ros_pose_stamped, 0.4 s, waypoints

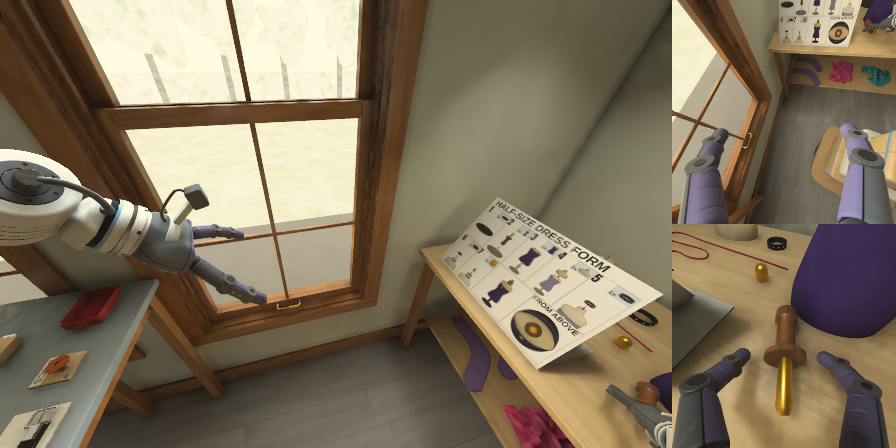R 265 -677 30, 45 -62 -64, -81 -59 0, 78, tips 0 -48 146, 0 47 147. L 374 148 377, 40 -55 -73, -87 -49 -11, 126, tips 0 75 146, 0 -74 147. Base. Camera 106 -2 645, 81 0 -58, 0 -100 0
right_pose: {position: {x: 0.2650, y: -0.6771, z: 0.0295}, orientation: {x: 0.809, y: -0.409, z: 0.376, w: 0.191}}
right_gripper: {position: 0.0777}
right_thumb: {thumb_x: 0.0000, thumb_y: -0.0476, thumb_z: 0.1462}
right_index: {index_x: 0.0000, index_y: 0.0466, index_z: 0.1467}
left_pose: {position: {x: 0.3743, y: 0.1482, z: 0.3768}, orientation: {x: 0.792, y: -0.488, z: 0.340, w: 0.138}}
left_gripper: {position: 0.1261}
left_thumb: {thumb_x: 0.0000, thumb_y: 0.0746, thumb_z: 0.1460}
left_index: {index_x: 0.0000, index_y: -0.0741, index_z: 0.1465}
base: {forward: 0.0000, left: 0.0000, turn_left: 0.000}

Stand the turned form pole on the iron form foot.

right_pose: {position: {x: 0.2648, y: -0.6765, z: 0.0294}, orientation: {x: 0.809, y: -0.409, z: 0.376, w: 0.191}}
right_gripper: {position: 0.0689}
right_thumb: {thumb_x: 0.0000, thumb_y: -0.0436, thumb_z: 0.1462}
right_index: {index_x: 0.0000, index_y: 0.0416, index_z: 0.1468}
left_pose: {position: {x: 0.3743, y: 0.1482, z: 0.3767}, orientation: {x: 0.792, y: -0.488, z: 0.340, w: 0.137}}
base: {forward: 0.0002, left: 0.0002, turn_left: 0.000}
